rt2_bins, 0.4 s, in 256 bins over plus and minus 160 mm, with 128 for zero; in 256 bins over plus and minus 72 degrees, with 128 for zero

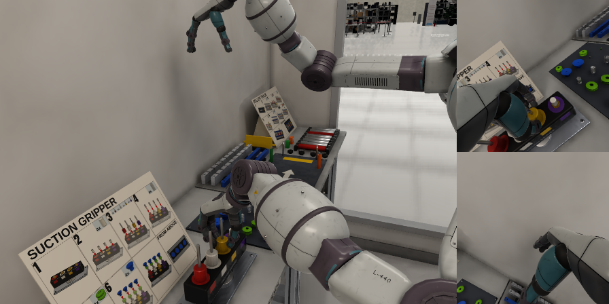R 836 -54 583, 0 0 -100, 100 0 0, 119, tips 21 -14 152, 30 130 154, 6 130 155. L 625 332 109, -1 -1 -100, -99 13 1, 27, tips 23 -35 152, 33 -86 154, 8 -78 152. Base. Camera 261 1032 670, 40 -84 -36, -91 -42 -4

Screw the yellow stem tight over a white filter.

0 128 128 128 128 128 128 0 128 128 128 128 128 128 128 128 128 128 128 128 128 128 199 210 127 123 127 128 131 128 129 127 129 128 128 128
